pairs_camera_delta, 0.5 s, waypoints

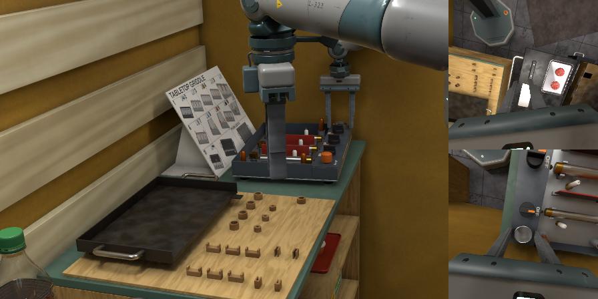R 391 -86 2107, 6 95 31, -96 -3 29, 62. L 81 27 964, 6 95 30, 3 30 -95, 28. Base. Camera 1528, -6 -95 -31

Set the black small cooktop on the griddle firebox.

R: position x=-29 y=-69 z=-53 rotation rx=+0.1 ry=+0.0 rz=+0.0 | L: position x=+0 y=+0 z=+0 | base forward=+0 left=+0 turn_left=+0.0
